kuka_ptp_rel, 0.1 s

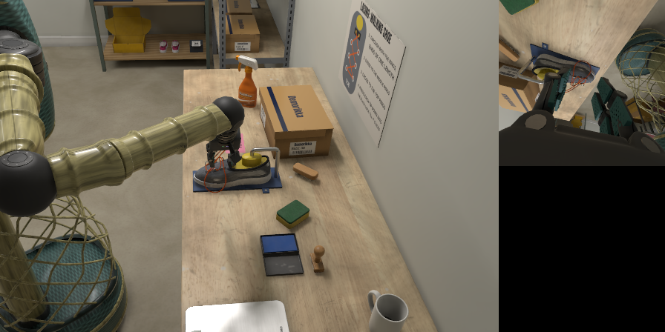R joints 81 111 93 118 -69 -68 -56, 446 -622 242, 23 37 -90, -85 53 0, 50. Torso joints 777. Base. Camera -181 -1414 1032, 53 57 -63, 75 -66 4

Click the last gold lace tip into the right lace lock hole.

END
